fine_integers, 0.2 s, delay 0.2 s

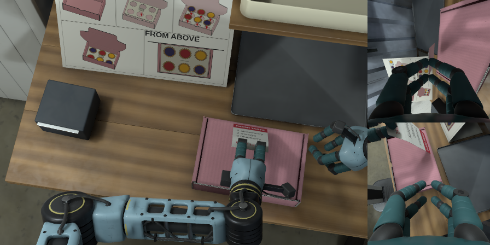R 546 -141 153, 12 56 -82, 98 -22 0, 8, tips 18 -12 132, 19 12 131, -19 12 131, -19 -12 131. L 501 11 185, 80 5 -60, -59 -2 -80, 0, tips 19 6 130, 19 -6 130, -19 -6 130, -19 6 129. Base. Camera 168 51 1255, 32 9 -94, 23 -97 -2
54630,-14092,15327,-20944,-16814,-6560,846,1819,-1230,13158,1857,1236,13131,-1857,1228,13124,-1857,-1180,13139,50112,1059,18484,-16916,16113,-8002,0,1903,628,13012,1857,-630,13000,-1857,-621,13048,-1857,644,12930,0,0,0

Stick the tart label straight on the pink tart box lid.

54625,-14054,15335,-20948,-16824,-6558,830,1822,-1226,13161,1857,1190,13095,-1857,1246,13084,-1857,-1168,13143,49614,-170,17541,-16873,16061,-8143,57,1949,300,12873,1857,-61,12738,-1857,-70,12832,-1857,-8,12620,-9,-12,-3
